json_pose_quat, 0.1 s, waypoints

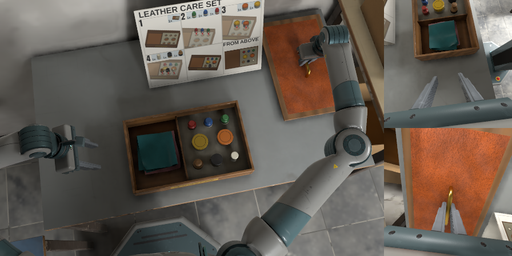R 705 -646 34, 20 0 -98, -2 100 0, 12. L 451 124 121, 1 -34 -94, -100 -4 0, 60. Base. Camera 145 -124 1264, 29 -6 -95, -17 -99 1
{"right": {"position": [0.705, -0.646, 0.034], "rotation": [0.103, -0.012, 0.995, 0.001], "gripper": 0.012}, "left": {"position": [0.451, 0.124, 0.121], "rotation": [0.120, 0.709, -0.684, 0.122], "gripper": 0.060}, "base": [0.000, 0.000, 0.000]}

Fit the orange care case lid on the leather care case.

{"right": {"position": [0.702, -0.645, 0.073], "rotation": [0.104, -0.017, 0.994, -0.001], "gripper": 0.000}, "left": {"position": [0.451, 0.125, 0.121], "rotation": [0.119, 0.709, -0.684, 0.123]}}
